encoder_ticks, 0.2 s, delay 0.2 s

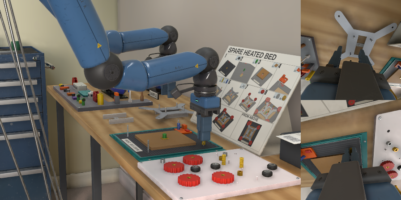R joints -9 18 80 0 -97 9, 540 -143 26, 0 1 -100, 0 -100 -1, 9. L joints 9 34 61 0 -95 -10, 628 307 68, 0 0 -100, -2 -100 0, 54. Torso joints 727. Base. Camera -97 -1289 405, 37 91 -20, 93 -38 0
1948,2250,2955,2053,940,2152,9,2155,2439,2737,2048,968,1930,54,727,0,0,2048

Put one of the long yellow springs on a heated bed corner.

1947,2249,2946,2053,951,2153,22,2155,2439,2736,2048,969,1930,54,727,0,0,2048
